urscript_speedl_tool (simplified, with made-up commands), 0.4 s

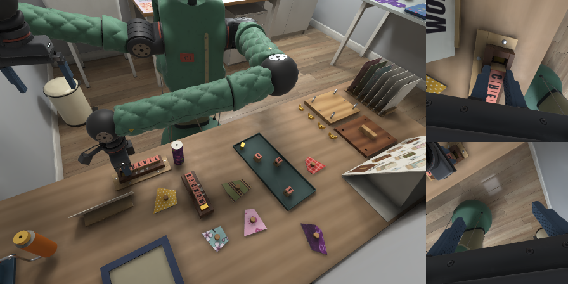R -422 369 474, 0 100 0, -98 0 -22, 110. L -259 628 383, 0 100 0, -47 0 89, 23. Base. Camera 673, 4 78 63, 100 -5 0

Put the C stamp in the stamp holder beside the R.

right: speedl(in_tool([0.000, 0.000, 0.000, 0.00, 0.00, 0.00]), a=5)
right: rq_move(0)
left: speedl(in_tool([-0.002, 0.001, 0.005, 0.01, 0.01, 0.00]), a=5)
left: rq_move(171)
set_base([0.000, 0.000, 0.000])
